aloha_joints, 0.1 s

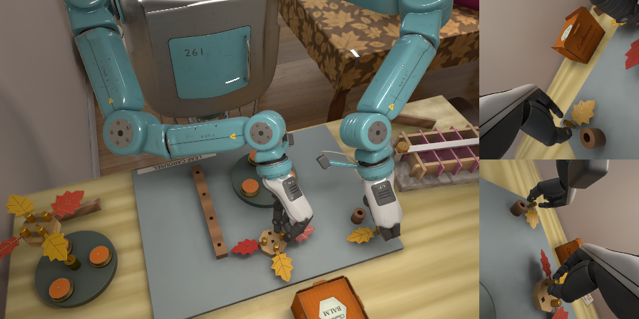R joints 64 0 -61 83 11 -86 33, 583 32 58, 16 -24 -96, 92 40 5, 4, tips 16 32 124, 16 58 126, 7 45 63. L joints 110 32 -124 90 53 -57 69, 626 232 54, 1 30 -95, -100 8 1, 12, tips 15 -28 124, 15 -66 125, 6 -43 74. Torso joints 248. Base. Camera 874 -144 715, -60 17 -78, 29 96 -1
[1.919, 0.550, -2.165, 1.578, 0.917, -0.994, 1.199, 0.13, 0.015, -0.028, 0.124, 0.015, -0.066, 0.125, 0.006, -0.043, 0.074, 1.111, -0.004, -1.072, 1.442, 0.185, -1.499, 0.576, 0.04, 0.016, 0.032, 0.124, 0.016, 0.058, 0.126, 0.007, 0.045, 0.063, 0.248, 0.000, 0.000, 0.000]

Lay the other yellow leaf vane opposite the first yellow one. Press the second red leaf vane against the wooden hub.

[1.902, 0.546, -2.166, 1.569, 0.903, -0.988, 1.208, 0.06, 0.015, -0.031, 0.124, 0.015, -0.062, 0.125, 0.006, -0.043, 0.074, 1.106, 0.014, -1.025, 1.473, 0.235, -1.499, 0.571, 0.07, 0.016, 0.029, 0.124, 0.016, 0.060, 0.126, 0.007, 0.044, 0.063, 0.248, 0.000, 0.000, 0.000]
